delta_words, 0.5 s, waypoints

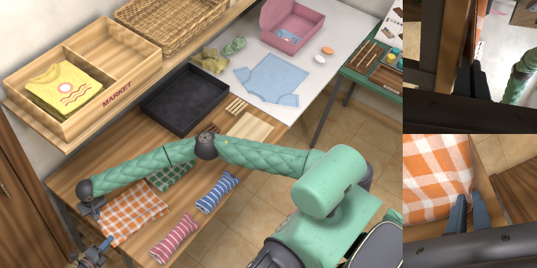R -394 1660 818, 0 100 0, -79 0 -62, 10. L -315 1657 705, 54 10 84, 6 -99 8, 3. Base. Camera 2474, 3 80 61, 100 -4 0

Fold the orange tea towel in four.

R down 2 away 2 tipaway 0 close 6 L right 0 tipaway 0 open 1
